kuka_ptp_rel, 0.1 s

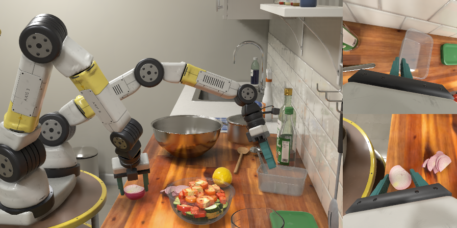R joints 20 17 27 139 29 30 54, 398 -10 34, -4 51 -86, 96 26 10, 67. L joints 5 53 -2 56 15 51 154, 855 171 66, 37 -28 -89, -22 -95 21, 8. Camera 692 -1373 634, -12 96 -24, 99 12 -1

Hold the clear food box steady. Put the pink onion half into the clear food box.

R: PTP_REL {A1 -0.05, A2 -0.25, A3 -0.03, A4 -0.07, A5 -0.04, A6 0.29, A7 0.15}
R: GRIP(56.9)
L: GRIP(0.0)
